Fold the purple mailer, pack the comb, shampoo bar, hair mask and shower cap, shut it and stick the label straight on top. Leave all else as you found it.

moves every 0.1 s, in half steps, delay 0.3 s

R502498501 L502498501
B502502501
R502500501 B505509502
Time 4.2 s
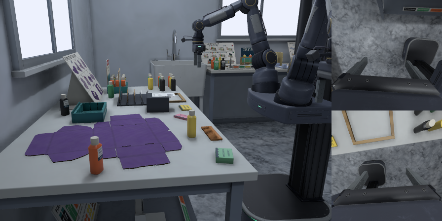C515 R547541654500600500493500600110e619452658 L625550443500600500493500600110e650452506

B511518503
B517527505
B522535508
L500502497 B526542509
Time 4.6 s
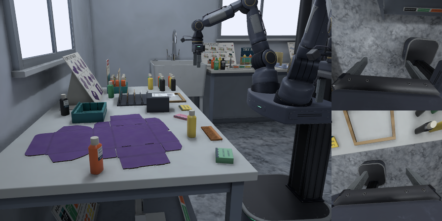C515 R545541652500600500493500600110e618452657 L624549441500600500493500600110e649452505

B529548510
B532553511
B534556512
B536559512
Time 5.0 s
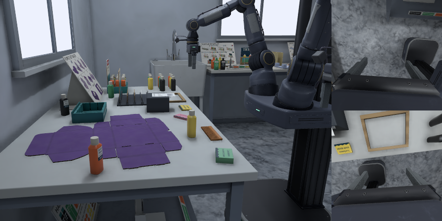C515 R535541632500600500490500600110e609452641 L619549424500600500490500600110e643452490

B536559512
B535557512
B535556512
B531551511
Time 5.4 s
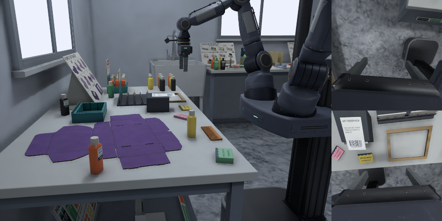C515 R523541606500600500487500599110e594452614 L612549400500600500487500599110e634452464

B528546509
B524540508
B521533507
B515524506
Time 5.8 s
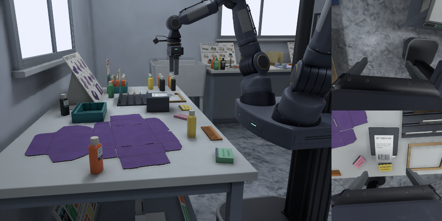C515 R508541574500600500483500599110e581452588 L606550371500600500484500599110e626452439

B510516503
hold
hold
hold
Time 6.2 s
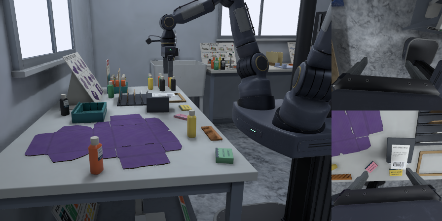C515 R501541557500600500482500598110e573452571 L603550357500600500482500598110e621452423

hold
hold
hold
hold
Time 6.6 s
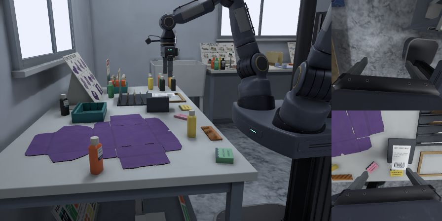C515 R501541557500600500482500598110e573452569 L603550356500600500482500598110e621452422

R501500501 L501500501
R501510501e500510500 L501510501e500510500
R501526501e500528500 L501526501e500528500
R501542501e500542500 L501540501e500542500
R501548501e499544499 L501546501e499544499
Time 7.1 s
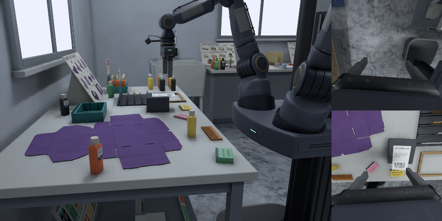C515 R501541557500600500482500598110e572452569 L602550356500600500482500598110e621452421

R501548501e499542499 L501548501e500544497
R503542500e500542500 L501542501e500542500
R503526500e506538503 L504526501e502536504
R503508503
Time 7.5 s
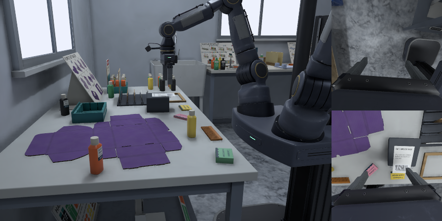C515 R501551557500600500482500598110e572460569 L602559356500600500482500598110e620459421

hold
R501498501
hold
hold
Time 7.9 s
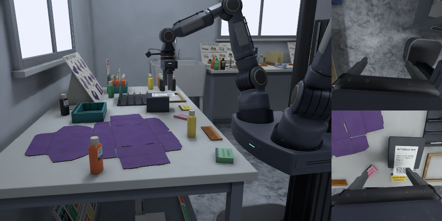C515 R501555557500600500482500598110e572467569 L602564356500600500482500598110e621466422

E494502
E473508
E442517
E412526
E396531
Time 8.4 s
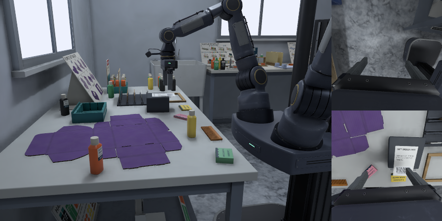C515 R501555557500600500482500598110e572466569 L602564356500600500482500598110e621466422

E399530
E424523
hold
hold
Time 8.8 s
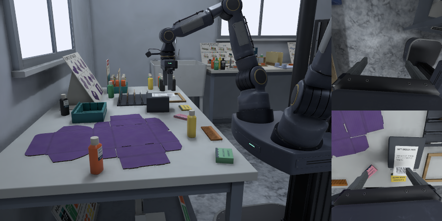C515 R501555557500600500482500598110e572466569 L602564356500600500482500598110e621466422

hold
hold
hold
hold
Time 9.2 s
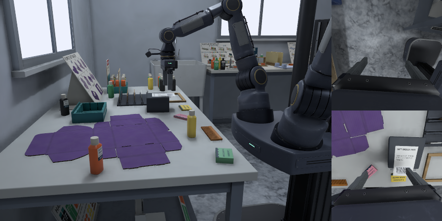C515 R501555557500600500482500598110e572466569 L602564356500600500482500598110e621466422

hold
R496502497500500502460 L487500514500500502460
R491504492500498502460 L470500529500500502460
R484506487499498504460 L444500551499498504460
R477510481499498506500 L425500565499498504460
R473512479499498508460 L412500577499498506460
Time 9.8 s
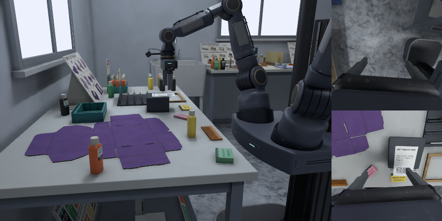C515 R501555557500600500482500598110e572467569 L602564357500600500482500598110e621466422

R472512476497496508460 L405500582499498506460
R472512476497496508460 L407500582499498506460
R472512476499498508460 L403500586499498506460
R472512476499498508460 L403502586499498508470
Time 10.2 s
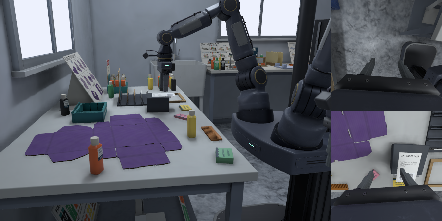C515 R496558553496600499480500598068e569467567 L586564370497600499480500598058e623464427

R472512474499496508500 L405502584499498508500
R472512476499496508500 L407502582501496506500
R472512474498496510500 L403500586501496506500
R472512476497498508500 L403500582499498508500
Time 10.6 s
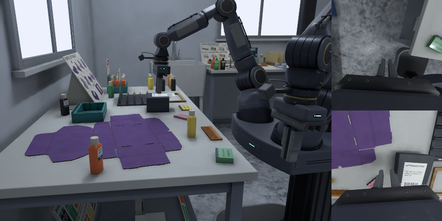C515 R490561548491600498478500598011e564469564 L566565388493600498479501598001e624465427

R472512476497498508500 L405500582499498508500
R471512478499496508500 L405502584501498506500
R475514479499496508500 L405502584501498506500
R481518484499498506500 L405502584499498508500e414528468
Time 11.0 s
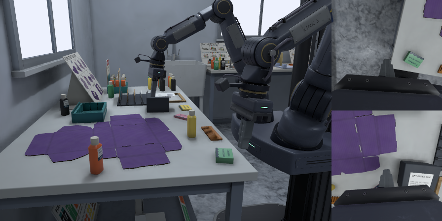C515 R483563542486599496475500597000e560470562 L545565405489599496477501597000e618467420

R490522490 L405500586499496508500
R495526495500500502500 L408504581499496506500
R500528498 L417510572499498506500
R502528500 L434526559499498506500
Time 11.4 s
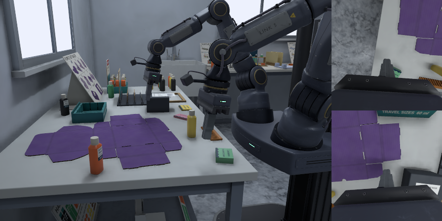C515 R478567538481598495473500596000e556472559 L525566423485599496476500597000e602472412

R502524502 L456540539
R504520501 L478542518
R502512500 L495534507
R502504500 L502520500
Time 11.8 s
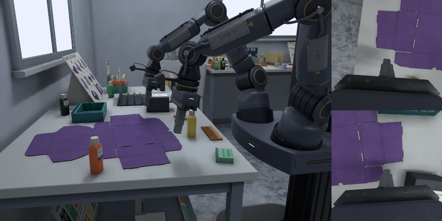C515 R477573537480598495473500596000e553474558 L507569438481598494473501596000e583478413

hold
hold
hold
hold
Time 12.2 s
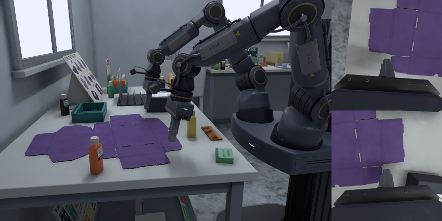C515 R477576537480598495473500596000e551474558 L504576441481598494473500596000e576481413

hold
L504496499
R504496501
hold
R502498500
hold
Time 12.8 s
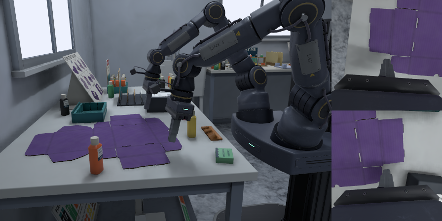C515 R477576537480598495473500596000e551474558 L504576441480598494473500596000e577481413

R502502498 L502502500
R504512499 L504514503
R505526497 L503526505
R504532499 L503532505
R504532499 L504532503
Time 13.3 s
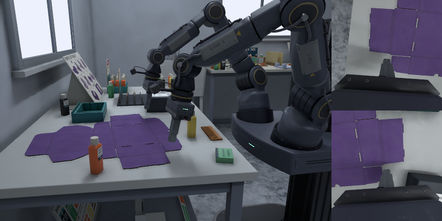C515 R477576537480598495473500596000e551474558 L504576441480598494473500596000e577481413

R502524500 L502524500500500502500
R502518500 L502516500
R502514500 L502512500
R502510500 L502510500
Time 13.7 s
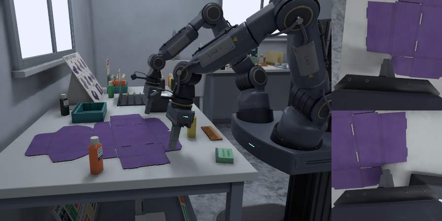C515 R478582537480598495473500596000e549476556 L504582441481598494473500596000e574482413

R502506500 L502506500
R502504500 L502504500
hold
hold
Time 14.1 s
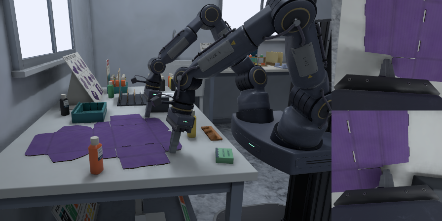C515 R478586537480598495473500596000e547477556 L504586441480598494473500596000e572483414

R503502494 L501502506
R504500489 L500500510
R507500485 L497500514
R506500487 L498500512
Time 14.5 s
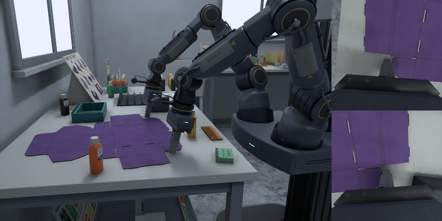C515 R478586537480598495473500596000e547477556 L504586441479598494473500596000e572483414

R512500488 L500500502502502500500
R523500486498504500500 L503500494502506500500
R536500480498508500500 L505500485502508500500e508508481
R546500474498510500500 L506500479502510500500
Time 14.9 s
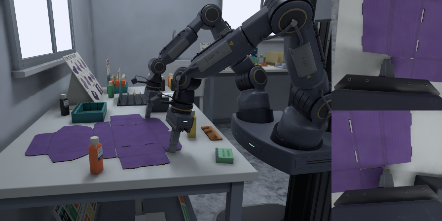C515 R478586535480598495474499596000e547477555 L504586443480598494473501596000e571483415

R542500473498510498500 L506500479500510500500
R532500480 L505500487502508502500
R519500485 L501500494
R512500490498502500500 L500500498500502500500
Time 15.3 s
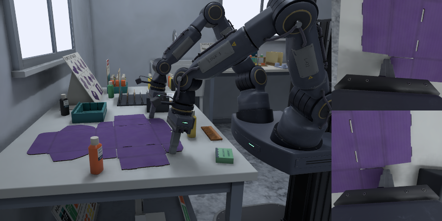C515 R484586533479598496479499598000e551475553 L505586440480598495478501598000e573484412

R504500499 L501500494
R501500508 L504500489
L505500487
R501500508
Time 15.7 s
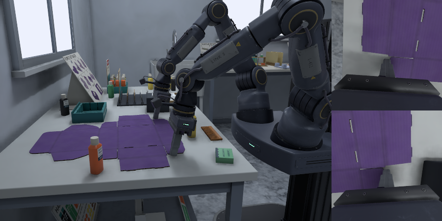C515 R487586531479598497481499598000e553473551 L505586437479598496481500598000e574484410

hold
hold
hold
hold
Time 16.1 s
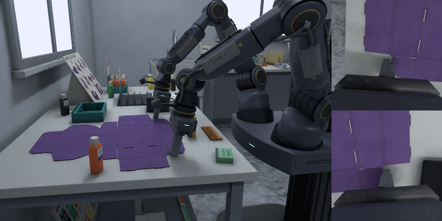C515 R487586532479598496482500598000e553473552 L505586436480598496482500598000e575484409

R503500492500500500500 L498500510
R506500487 L494500519500502500500
R506500487
L498500510
R503494492 L500494510
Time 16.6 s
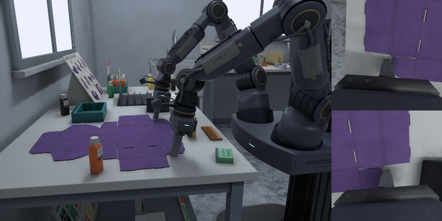C515 R488586532479598496482500598000e553473552 L505586436480598496482500598000e575484410

R503486492 L500486510
R504472491 L500472512
R505462487 L499460516
R504456478 L498456524
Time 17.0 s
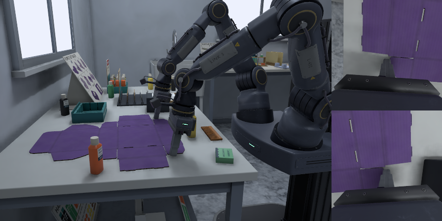C515 R488586531479598497483499598000e553473551 L505586437481598495482501598000e574484410

R504464476 L495462526
R502494490 L498494512
R499524508496500499500 L501526492504500503500
R497538518492500499500 L503540482508500503500
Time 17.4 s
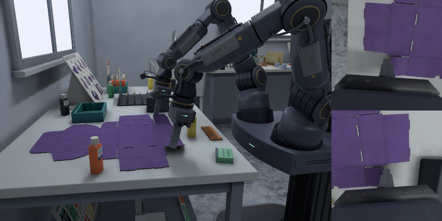C515 R488580530479598497482499598000e557471552 L505580438480598495482501598000e577482412

R499534518486500497500 L505534485514500503500
R503522507484500497500 L503520494516500503500
R504506491484500497500 L500504510516500503500
R504480476476500498500 L500482524524500504500
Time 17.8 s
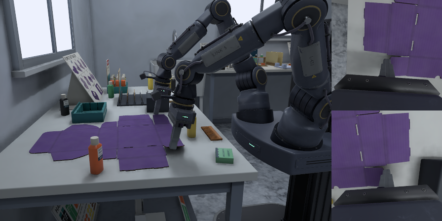C515 R488581531480598495482501598000e555472553 L504582438479598497482499598000e577483410

R506458469468500496500 L496460534531500506500e527510466
R511450453466500496500 L493450550533502506500
R513456441471500495500 L491456559529502505500
R514470434483498495500 L490470567518500503500
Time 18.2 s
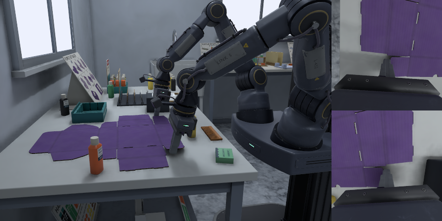C515 R488584530482597485483512598000e553474560 L505584438478597507482489598000e579485406

R513476431492500499500 L489478569
R515494430 L488494573
R514512434 L489512569502500500500
R511530439 L491530561
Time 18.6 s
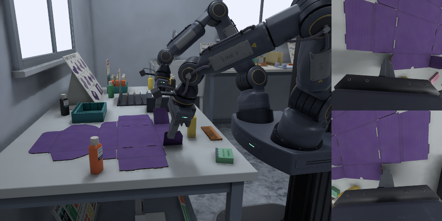C515 R490574519486592464484533593000e556473566 L503574449474592528483467593000e582486402

R509542451 L493540548
R508540469 L496540532
R507532483 L500532520
R505516493 L501516508
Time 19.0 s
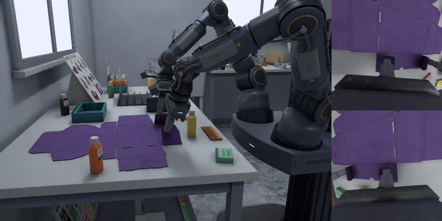C515 R492576505485592464484534593000e554473559 L500576463474592529483466593000e574486408

R502500500 L502500500
R499474514504500501500 L505474485496500501500
R495452529508500501500 L507452471492500499500e528482491
R493454535512500502500 L507452465488500498500e528484493
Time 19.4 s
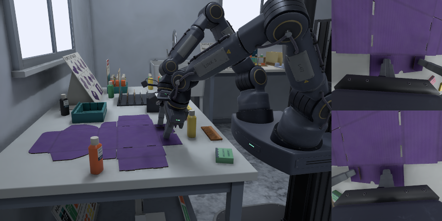C515 R494583500485592464484534593000e549476555 L499583468474592529483466593000e568488411

R491470539512500502500 L505470462486500497500e518488499
R479478557514500503500 L499480441486500497500
R464480575513500505500 L491480419486500499500
R440494570513500506500 L467492413487500502500
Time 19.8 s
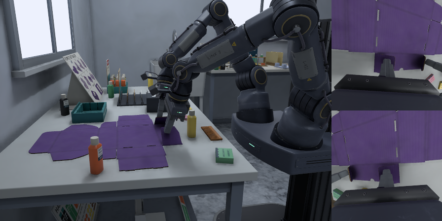C515 R493576505485594468484529594000e554473556 L500576463475593525483471594000e573485410

R421506551510500510500 L443506424489500506500
R402516533510502514500 L418516436486498510500
R393518517509502516500 L406518450483498513500
R389520508511502518500 L400518457483498513500
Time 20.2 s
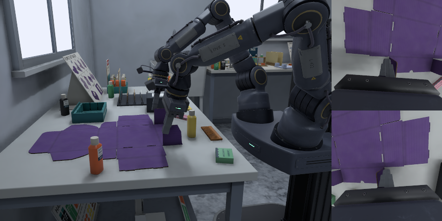C515 R485572518482596477483520596000e555472558 L497572448475596516483480597000e576484408

R393518507511502518500 L402518457483498513500e438546515
R393518507511502518500 L400518457483498515500e438550517
R399516508511502518500 L406518460483498513500e443550522
R420512503509502516500 L426512470486498512500
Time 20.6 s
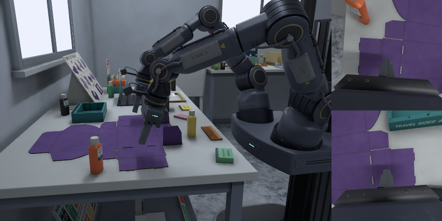C515 R466576523473595483482512598000e543480553 L481576437469595507484488598000e566491409

R445506502506500511500 L451506481490500508500
R473502501 L474500489495500505500
hold
hold
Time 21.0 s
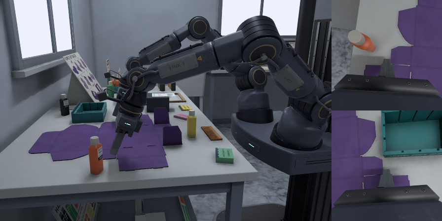C515 R443580524462592491482502598000e533491546 L461580428461592495483498598000e555501413

hold
hold
hold
R506512501 L508514503
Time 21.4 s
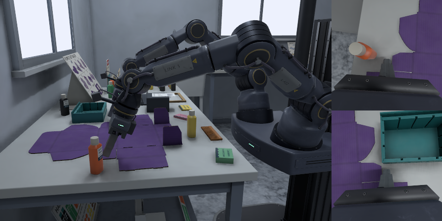C515 R438581525459591493482500598000e531493545 L456581426459591493483500598000e553503414

R510526500 L511528508
R509526498 L506526509
R505514493 L502514513
R505504487 L499504514
R505500485 L501502516
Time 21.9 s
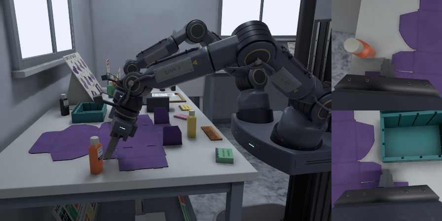C515 R439584524459591493482500598000e531493545 L456584427459591493483500598000e553503414

R503500486 L499502514
L500500510
R501494492 L500494510
R503486492 L500486510
